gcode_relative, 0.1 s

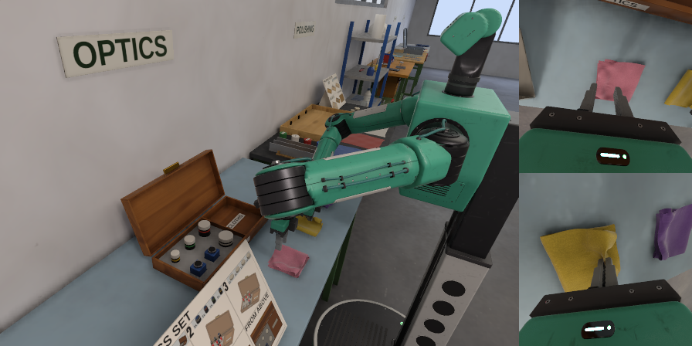R 420 -47 28, 1 -37 -93, 4 -93 37, 2. L 431 254 106, 0 -1 -100, 1 -100 1, 33. Base. Camera 155 1039 829, 38 -79 -48, -88 -46 6

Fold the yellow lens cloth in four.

T1 G91 G1 X0.0 Y-1.4 Z-1.2 A2.7 B0.0 C0.0 S0.0
